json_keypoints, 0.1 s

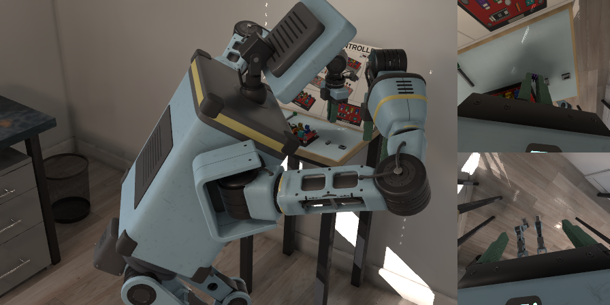R 411 -132 1102, 0 0 -100, 0 -100 0, 110. L 493 469 892, 0 0 -100, 23 -97 0, 11. Base. Camera -87 -1296 1757, 11 87 -48, 99 -12 0
{"right": {"points": [411.4, -132.4, 1221.9, 411.3, -67.3, 1102.0, 411.3, -197.3, 1101.9]}, "left": {"points": [492.7, 468.6, 1012.2, 496.5, 453.7, 892.2, 489.5, 483.8, 892.2]}, "base": [0.0, 0.0, 0.000]}

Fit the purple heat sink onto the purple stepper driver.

{"right": {"points": [411.3, -132.3, 1222.0, 411.3, -67.3, 1102.0, 411.2, -197.3, 1102.0]}, "left": {"points": [446.5, 491.1, 1011.6, 451.9, 479.0, 891.7, 441.3, 502.7, 891.6]}, "base": [-0.1, 0.0, 0.000]}
